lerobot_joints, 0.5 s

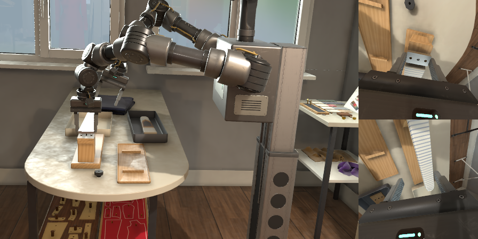R joints 121 22 -127 107 -53 1 -102, 587 -184 219, 34 5 -94, 94 7 34, 79. L joints 103 -4 -123 59 -61 30 72, 636 37 150, 1 -10 -100, 100 8 1, 57. Torso joints 735. Base. Camera 384 1603 614, -6 -97 -25, -100 5 6
{"right_j1.pos": 121.1, "right_j2.pos": 22.4, "right_j3.pos": -127.4, "right_j4.pos": 107.2, "right_j5.pos": -52.8, "right_j6.pos": 1.2, "right_j7.pos": -102.3, "right_grip.pos": 72, "left_j1.pos": 103.2, "left_j2.pos": -3.6, "left_j3.pos": -122.7, "left_j4.pos": 58.6, "left_j5.pos": -61.1, "left_j6.pos": 30.0, "left_j7.pos": 71.6, "left_grip.pos": 52, "t1.pos": 735.4, "forward.pos": 0.0, "left.pos": 0.0, "turn_left.pos": 0.0}

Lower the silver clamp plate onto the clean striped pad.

{"right_j1.pos": 121.0, "right_j2.pos": 22.4, "right_j3.pos": -127.4, "right_j4.pos": 107.2, "right_j5.pos": -52.8, "right_j6.pos": 1.2, "right_j7.pos": -102.4, "right_grip.pos": 72, "left_j1.pos": 101.7, "left_j2.pos": -3.7, "left_j3.pos": -123.0, "left_j4.pos": 58.1, "left_j5.pos": -60.4, "left_j6.pos": 28.9, "left_j7.pos": 71.5, "left_grip.pos": 43, "t1.pos": 735.4, "forward.pos": -0.2, "left.pos": 0.0, "turn_left.pos": 0.0}
